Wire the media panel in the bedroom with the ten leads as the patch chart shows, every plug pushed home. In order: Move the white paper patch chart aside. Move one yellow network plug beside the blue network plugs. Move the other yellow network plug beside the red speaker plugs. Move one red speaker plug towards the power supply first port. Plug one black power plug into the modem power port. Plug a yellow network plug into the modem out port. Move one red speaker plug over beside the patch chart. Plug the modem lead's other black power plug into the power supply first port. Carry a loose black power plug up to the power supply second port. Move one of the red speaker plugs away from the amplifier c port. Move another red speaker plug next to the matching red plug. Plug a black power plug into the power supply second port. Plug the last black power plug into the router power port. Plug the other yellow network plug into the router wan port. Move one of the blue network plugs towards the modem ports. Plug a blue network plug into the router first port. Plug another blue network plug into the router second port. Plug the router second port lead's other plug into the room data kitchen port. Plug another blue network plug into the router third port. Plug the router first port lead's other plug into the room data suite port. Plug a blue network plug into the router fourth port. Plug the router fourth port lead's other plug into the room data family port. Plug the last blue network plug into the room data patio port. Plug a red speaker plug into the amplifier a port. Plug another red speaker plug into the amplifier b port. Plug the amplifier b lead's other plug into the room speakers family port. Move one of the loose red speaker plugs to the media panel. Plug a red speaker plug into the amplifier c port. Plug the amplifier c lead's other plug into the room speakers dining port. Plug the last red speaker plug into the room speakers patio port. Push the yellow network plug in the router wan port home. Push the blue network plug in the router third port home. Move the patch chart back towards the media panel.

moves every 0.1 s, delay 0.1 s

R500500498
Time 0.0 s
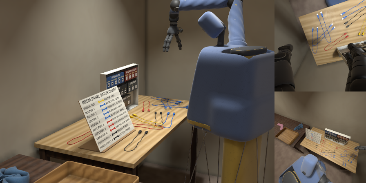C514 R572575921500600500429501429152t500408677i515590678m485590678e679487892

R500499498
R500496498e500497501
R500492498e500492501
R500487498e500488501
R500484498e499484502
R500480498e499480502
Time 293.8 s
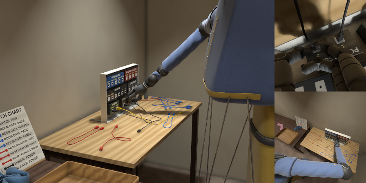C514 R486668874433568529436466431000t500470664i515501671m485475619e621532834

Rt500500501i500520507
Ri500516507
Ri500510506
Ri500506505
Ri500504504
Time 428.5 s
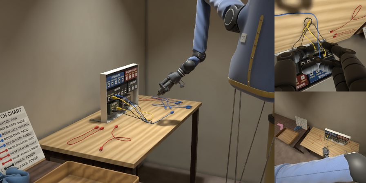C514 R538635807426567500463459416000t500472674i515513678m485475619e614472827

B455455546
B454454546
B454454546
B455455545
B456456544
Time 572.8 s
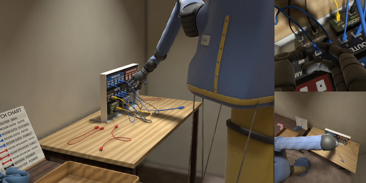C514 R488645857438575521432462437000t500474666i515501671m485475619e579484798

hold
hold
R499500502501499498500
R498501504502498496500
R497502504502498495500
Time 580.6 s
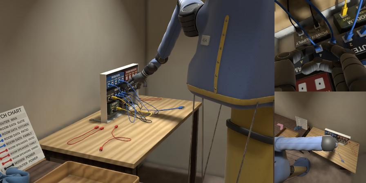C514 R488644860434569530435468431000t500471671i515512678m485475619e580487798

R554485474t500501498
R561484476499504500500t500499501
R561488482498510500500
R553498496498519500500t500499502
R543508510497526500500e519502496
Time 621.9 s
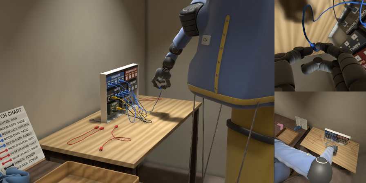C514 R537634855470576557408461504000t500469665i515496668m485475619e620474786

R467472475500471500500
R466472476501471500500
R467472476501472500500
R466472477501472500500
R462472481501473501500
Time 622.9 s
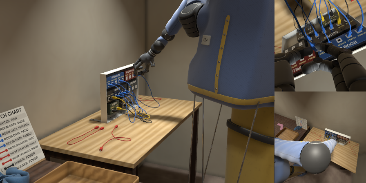C514 R494610844439576521431463437000t500469665i515496668m485475619e602458785

R467522514500500501500
R481527508
R491523503
R495516501
R497508499501500500500
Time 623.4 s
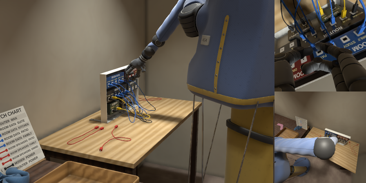C514 R483622849438576521432462437000t500469665i515496668m485475619e593470792

hold
hold
hold
hold
hold
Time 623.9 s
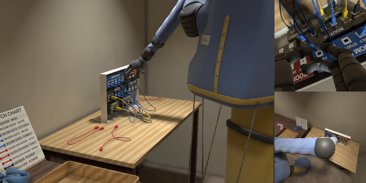C514 R483622849438576521432462437000t500469665i515496668m485475619e593470792

hold
hold
R498497501497501501500
R497495502495502503500
R497495503495502503500
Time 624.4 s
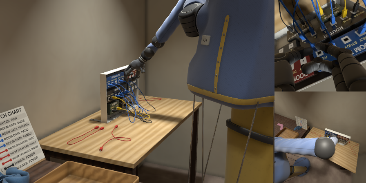C514 R483621850437575519432459440000t500469665i515496668m485475619e594471792

R497497501496501502500
hold
hold
hold
hold
R499500498502501498500
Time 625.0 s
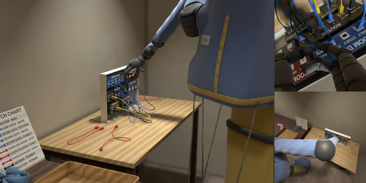C514 R482621850436575517432455442000t500469665i515496668m485475619e595472792

R498500497503501496500
R496500497
R496500498
R497501500
R497501500
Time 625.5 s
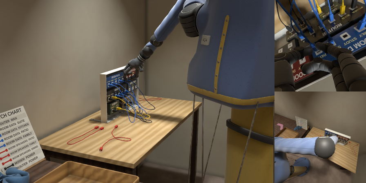C514 R481621850439576520430459441000t500469665i515496668m485475619e592470792

R497500500500500499500
R497499500
hold
hold
R498500499500500499500
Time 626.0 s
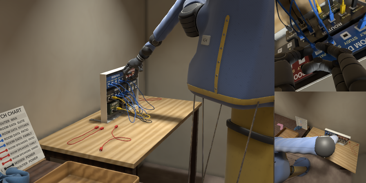C514 R480621851439577520430460441000t500469665i515496668m485475619e591470792

hold
R497500500500500499500
hold
R498499500502500504500
R499499499504501508500
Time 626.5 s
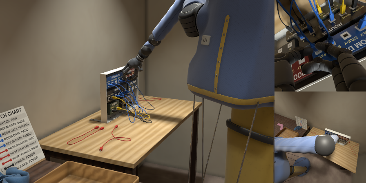C514 R480621851441578519429460442000t500469665i515496668m485475619e590469792

R499499499505501511500
R499499499506500511500
hold
R499499499
R498499499501500501500
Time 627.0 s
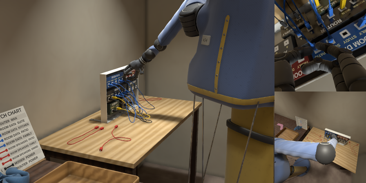C514 R480621851430567525435455439000t500469665i515496668m485475619e598476793

hold
hold
Rt500507503
Rt500518503
Rt500519502
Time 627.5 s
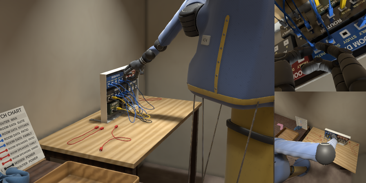C514 R480621851430567525435455439000t500468666i515496668m485475619e599477793

hold
Ri500477482
hold
hold
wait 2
R494500500
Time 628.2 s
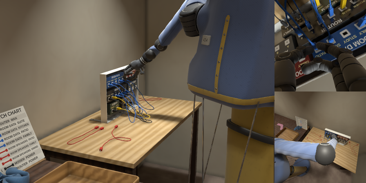C514 R480620851430567525435455439000t500471672i515498670m485475619e599476793

R491500501
R489500502
R489501502
R490502503
R490502502
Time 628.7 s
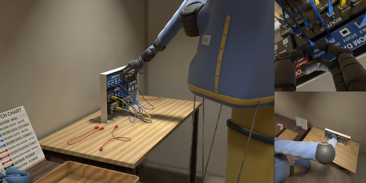C514 R478620852430567525435455439000t500470673i515497669m485475619e597477793

R492502501
hold
hold
R496501500
R498501499
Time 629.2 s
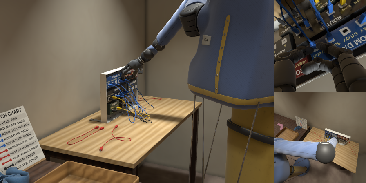C514 R477620852430567525434455439000t500470673i515497669m485475619e597477794

R500501499
R501501498
hold
hold
Rt500499500i500517509
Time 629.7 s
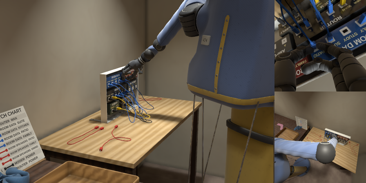C514 R478620852430567525435455439000t500471673i515498669m485475619e598477793

Rt500499500i500523510
Ri500525510
Rt500501500i500518507
Rt500501500i500513506
Ri500509505
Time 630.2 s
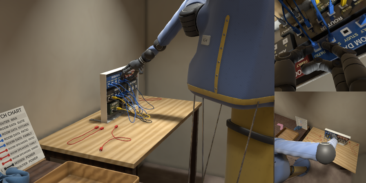C514 R479620852430567525435455439001t500471673i515513678m485475619e598477793

Ri500506505
Ri500505505
hold
hold
Ri500509502
Ri500510501
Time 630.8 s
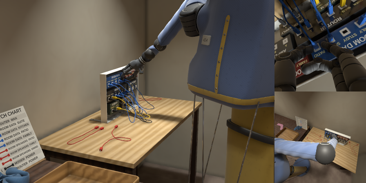C514 R479620852430567525435455439000t500470673i515510680m485475619e598477793

R498501499i500512500
R510500493i500513500
R525497486
R543491478i500501500
R554485472i500493500
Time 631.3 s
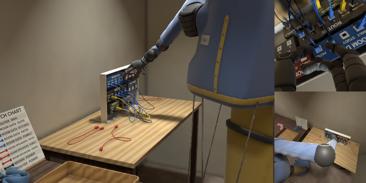C514 R485619849430567525435455439005t500471673i515522679m485475619e602475792

R556484467500498500500i500491500
R550488461499495500500i500493499
R530499452499488499500
R509510443498481499500
R493518439498476498500i500499500
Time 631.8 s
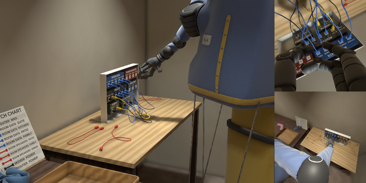C514 R508615825427567514444455430001t500471673i515513678m485475619e619463782

R486521439498475498500
R483522439499475498500
R482521439499475498500
R481520438499474498500
R479521438499474498500
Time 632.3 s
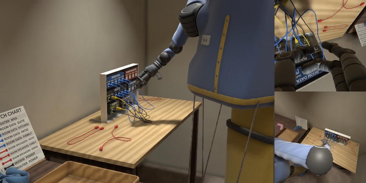C514 R500625793431570482478456413000t500471673i515513678m485475619e604466788

R478521440499475498500
R476522440499475497500
R476522441500475497500
R475521440500475498500
R475520441500475498500
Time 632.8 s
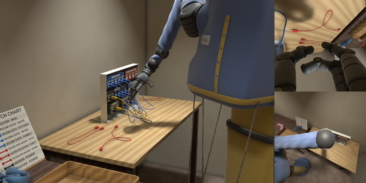C514 R489635765446572457512456411000t500471673i515513678m485475619e581469793

R475521441501475498500
R473521441501475498500
R472521441501475498500e442526500
R471521442501476498500
R470520443502476498500
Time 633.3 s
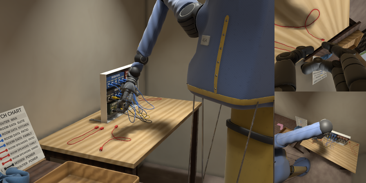C514 R474647731475574438552456427000t500471673i515513678m485475619e543482795

R470520444502475498500
R469521444502475499500
R468521444502476499500
R468519445502477499500
R472516454502480499500
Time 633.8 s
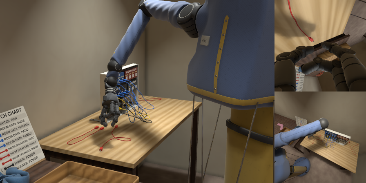C514 R458658702505576435578456455000t500471673i515513678m485475619e515504789

R477513463502483500500
R485509475502488500500
R491506483502492500500
R496503492
hold
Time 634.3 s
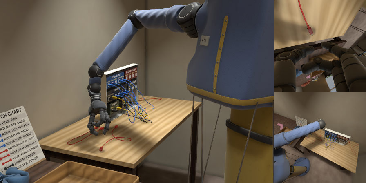C514 R450662690518577439585456470000t500471673i515513678m485475619e503517784

hold
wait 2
R502500500
R503500500
hold
R502500500
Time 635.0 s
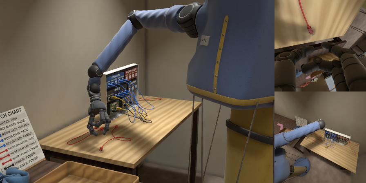C514 R451662690518578439585457470000t500471673i515513678m485475619e503517784

hold
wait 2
R500500498 B499500499
R498500496500499500500 B498500497
R496500493 B497501496
R494500491500499500500 B496502494
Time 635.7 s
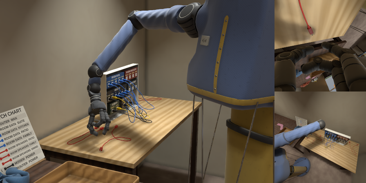C514 R450662690518577439585457470000t500471673i515513678m485475619e503517784

R492500488500498500500 B495502491
R489500486500498500500 B494502489
R487500485500498500500 B493502488
R486500482500497500500 B492502486
R485500480500497500500 B491503484
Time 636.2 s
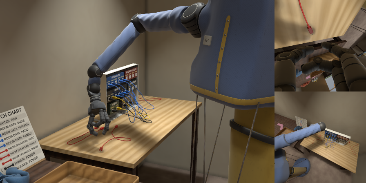C514 R450662690518577439585456470000t500471673i515513678m485475619e507523785

R483500478500497501500 B490503483
R481500476500496501500 B489503482
R479500474501496500500 B488504480
R478500473501496500500e474518482 B487504478
R477500471500496500500e474516481 B486504478
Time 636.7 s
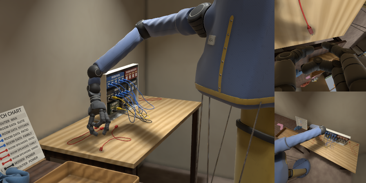C514 R450663690518577439585456470000t500471673i515513678m485475619e514532787

R476500471500495500500 B486504477
R476500470500495500500 B486504476
R475499469500495501500 B486505476
R475500468501495501500 B485505476
R474500467501495500500 B485505475
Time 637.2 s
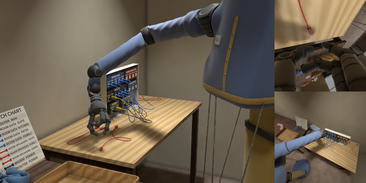C514 R451663691518577439585457470000t500471673i515513678m485475619e523543785

R475500468500495500500 B485504474
R475500468500495500500 B485504475
R475500469501496500500 B485505476
R474500468501496501500 B486505476
R476500469500495501500 B486505476
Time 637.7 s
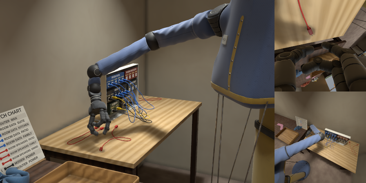C514 R451663691518577439584456469000t500471673i515513678m485475619e527549782

R476500470500495500500 B486504477
R477500472501496500500 B487504477
R478500474501496500500e468502471 B488504478
R480500475500496501500 B488504480
R481499475500496501500 B488503482
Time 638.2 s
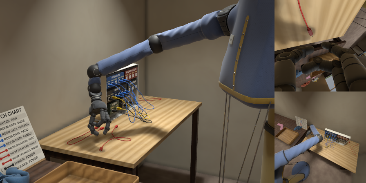C514 R451663692518577439584456470000t500471673i515513678m485475619e532553776

R483500477501497500500 B489503483
R484500480501497500500 B491503484
R486500482 B492503485
R488500484500498500500 B493502487
R489500486500498501500 B493502490
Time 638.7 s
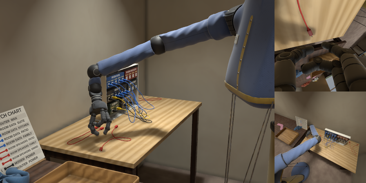C514 R452663693518577439584456469000t500471673i515513678m485475619e535554770

R491500489500498501500 B494502492
R494500491 B496501493
R496499493501499500500 B497501495
R498500496 B498501497
hold
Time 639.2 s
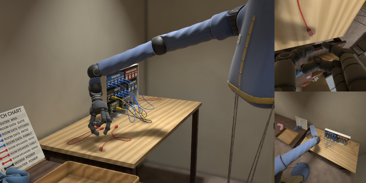C514 R452662693517577439584456469000t500471673i515513678m485475619e537554767

hold
R501507498
R500514497
R500522495
R499526495500499500500
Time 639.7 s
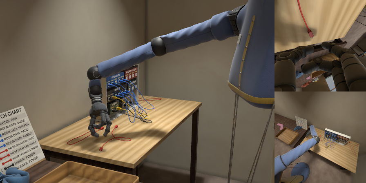C514 R452666692518577439584456469000t500471673i515513678m485475619e536556766

R499525495
R499519495
R500514497
R501509498
R501504499
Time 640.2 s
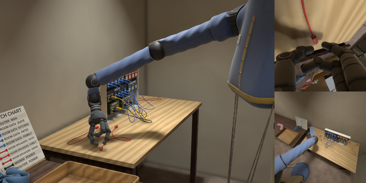C514 R451677690518577439585456470000t500471673i515513678m485475619e533562759

hold
hold
Rt500484500
Rt500500497
R502500499
Rt500509497
